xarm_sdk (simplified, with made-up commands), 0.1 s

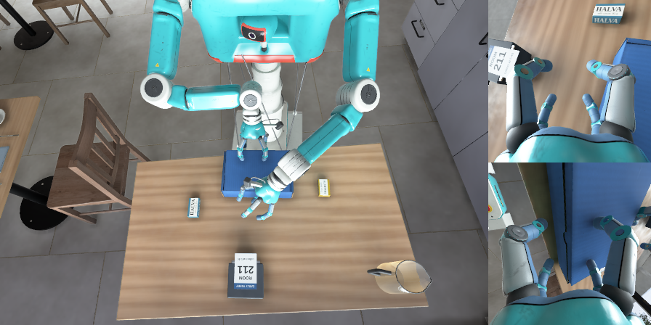R 430 -19 70, 42 2 -91, 66 -69 30, 88, tips 0 -49 123, 51 0 123, 0 52 123, -49 0 123. L 637 -16 81, 42 -60 -68, -57 -76 31, 70, tips 0 42 123, 41 0 123, 0 -42 123, -41 0 123. Base. Camera 860 60 918, -41 -12 -90, -9 99 -9
right.set_servo_cartesian([430.1, -19.2, 70.2, 161.9, -17.5, 49.7])
right.set_gripper_position(593)
right.move_thumb(0.0, -49.4, 123.2)
right.move_index(51.5, 0.0, 123.1)
right.move_middle(0.0, 52.0, 123.1)
right.move_ring(-49.0, 0.0, 123.0)
left.set_servo_cartesian([636.8, -16.2, 81.0, 155.6, -41.4, -20.2])
left.set_gripper_position(470)
left.move_thumb(0.0, 41.6, 123.1)
left.move_index(41.2, 0.0, 123.1)
left.move_middle(0.0, -41.6, 123.0)
left.move_ring(-41.0, 0.0, 122.6)
base.move(0.0, 0.0, 0.0)

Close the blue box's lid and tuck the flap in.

right.set_servo_cartesian([430.0, -20.0, 60.1, 162.4, -17.4, 49.5])
right.set_gripper_position(588)
right.move_thumb(0.0, -48.6, 123.2)
right.move_index(49.8, 0.0, 123.1)
right.move_middle(0.0, 51.1, 123.0)
right.move_ring(-49.0, 0.0, 123.4)
left.set_servo_cartesian([636.7, -16.5, 79.5, 155.5, -41.5, -19.9])
left.set_gripper_position(468)
left.move_thumb(0.0, 41.8, 123.0)
left.move_index(41.7, 0.0, 122.8)
left.move_middle(0.0, -42.0, 122.9)
left.move_ring(-42.8, 0.0, 122.3)
base.move(0.1, 0.0, 0.0)
